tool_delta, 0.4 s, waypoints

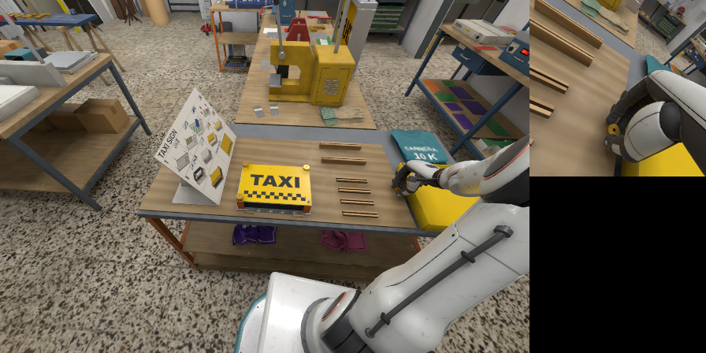R 549 675 484, -2 100 5, 21 -4 98, 16, tips 21 46 177, 35 83 179, 9 83 178, -14 58 84, -30 58 76. Base. Head 11 51. Camera 708, 0 78 63, 100 0 0

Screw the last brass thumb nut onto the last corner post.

R520489430500500500485t502516495i498491497m500493497r500501497l500501497 B500500500 E497500
